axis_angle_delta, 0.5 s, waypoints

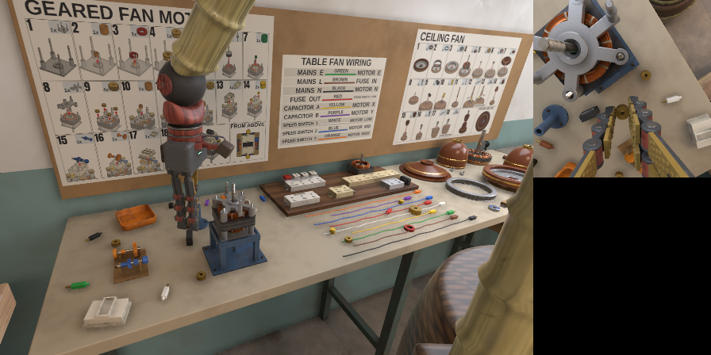R 365 522 118, 0 1 -100, -99 15 0, 17. Camera -174 368 459, 91 -1 -41, 1 -100 4

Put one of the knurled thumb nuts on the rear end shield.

position: 2.3 -3.4 9.9; rotation: -0.01 -0.01 1.00 43.7; gripper: 0.0
